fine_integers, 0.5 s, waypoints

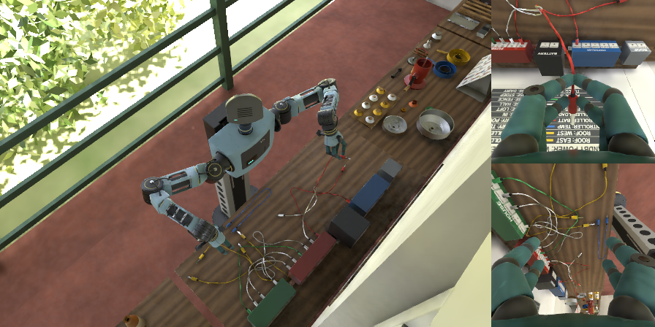R 297 -409 1137, 5 26 -96, -98 17 0, 88, tips 19 -52 131, 19 52 131, -19 52 131, -19 -52 131. L 411 257 1191, 48 1 -88, 0 100 0, 0, tips 19 6 130, 19 -4 131, -19 -12 131, -19 12 131. Base. Camera 780 -662 2594, -40 35 -85, 71 70 -5
29744,-40923,113693,-18779,22392,2556,8826,1883,-5226,13134,1857,5220,13107,-1857,5243,13124,-1857,-5188,13134,41071,25747,119114,-36,26456,66,0,1893,562,12992,1857,-448,13062,-1857,-1217,13080,-1857,1178,13074,0,0,0

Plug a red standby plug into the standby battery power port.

29770,-40924,113696,-18659,22535,2541,8843,1880,-5281,13080,1857,5223,13078,-1857,5258,13115,-1857,-5169,13136,41055,24333,131114,-39,22576,26,0,1881,-1269,11903,1857,2410,11023,-1857,1898,11189,-1857,-1977,11196,5,29,0
